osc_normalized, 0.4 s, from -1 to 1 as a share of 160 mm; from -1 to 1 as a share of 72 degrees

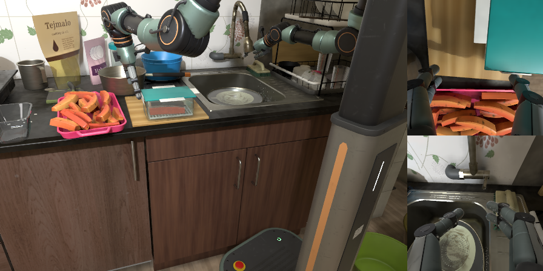R 629 -327 939, 81 -16 -56, -19 -98 0, 40, tips 0 -29 145, 12 28 146, -12 28 146. L 534 324 912, 1 -18 -98, -95 30 -7, 123, tips 0 70 146, 12 -70 146, -12 -69 146. Base. Camera -392 734 1238, 70 -54 -46, -60 -80 3

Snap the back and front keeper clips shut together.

[0.000, 0.000, 0.000, 0.000, 0.000, 0.000, 0.37, 0.000, 0.000, 0.000, 0.000, 0.000, 0.000, 0.000, 0.000, 0.000, -0.273, -0.196, 0.108, 0.069, 0.005, 0.000, -0.95, 0.000, 0.000, 0.000, 0.000, 0.000, 0.000, 0.000, 0.000, 0.000, 0.000, 0.000, 0.000]
